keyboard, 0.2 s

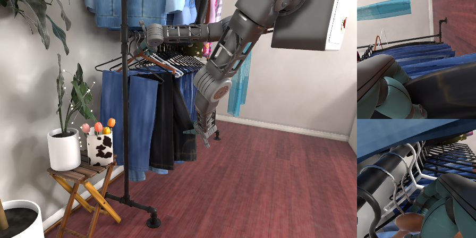R -201 77 1344, -71 57 42, 48 -5 88, 33, tips 15 23 124, 24 71 125, 6 71 125, -10 40 66. L 71 468 1259, -72 45 53, -53 14 -83, 1, tips 15 -34 126, 22 -51 126, 5 -49 125, -12 -47 121. Base. Camera 1027, 2 30 95, 100 -5 0

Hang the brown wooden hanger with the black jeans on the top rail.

R> a1 w1 L> x1
